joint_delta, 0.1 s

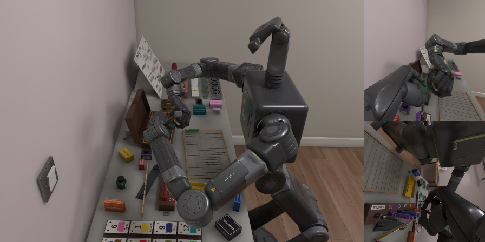R joints 65 58 -65 118 123 -66 -110, 346 -101 204, 33 55 -77, -83 55 4, 0, tips 18 36 107, 20 53 108, 7 45 63, -10 43 56, -22 42 51. L joints 62 32 -64 107 104 -44 8, 368 -77 244, -44 -59 -68, -54 78 -33, 7, tips 15 -31 124, 15 -62 125, 6 -44 75, -10 -41 66, -22 -39 60. Torso joints 313. Base. Camera 310 999 980, 1 -83 -56, -100 -2 2

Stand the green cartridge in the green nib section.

Rt501510495i501491495m500500500r500500500l500500500 L529488467514440500550499t500501500i501500500m500500500r500500500l501500500
